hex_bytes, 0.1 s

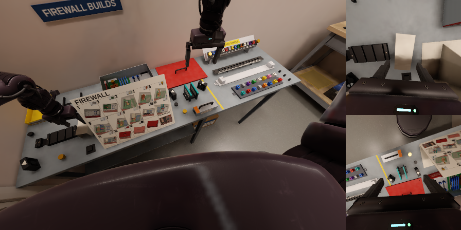R 120 329 441, 0 100 0, -99 0 -17, 110. L -504 562 266, 0 100 0, 98 0 21, 73. Base. Camera 668, 0 87 49, 100 0 0

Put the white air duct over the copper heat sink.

7FA8038028008008000008027FE840800800800567800800800
